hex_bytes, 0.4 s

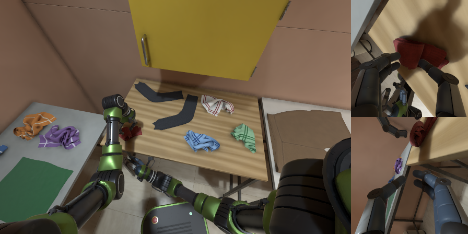R -250 790 283, -79 14 60, 38 87 30, 14, tips 0 -16 146, 12 15 147, -12 16 146. L -286 759 448, -26 95 -18, 78 32 54, 38, tips 0 28 145, 12 -27 146, -12 -27 146. Base. Head -9 54. Camera 1595, 0 82 58, 100 0 0

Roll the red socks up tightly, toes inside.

800800800800800800E2A8008008008008008008008008007FC7BA82670C7FD8029C48008488018007C78008007CC800800800800800800
